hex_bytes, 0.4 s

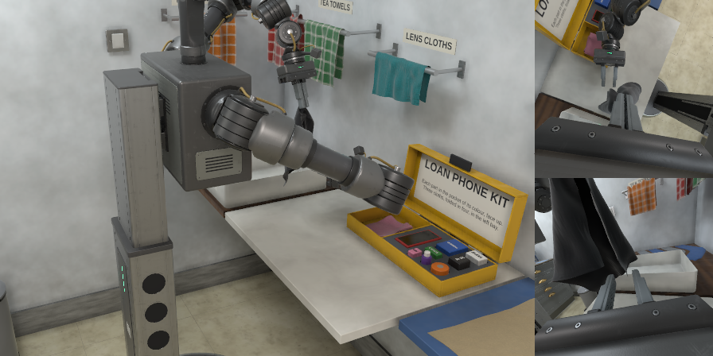R 166 678 1680, -71 0 70, 70 0 71, 30. L 111 477 1675, 23 93 -30, -80 0 -59, 2. Base. Camera 1648, 0 39 92, 100 -1 0

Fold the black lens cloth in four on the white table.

802801970800800800BA6800800800800800800F3B800800800
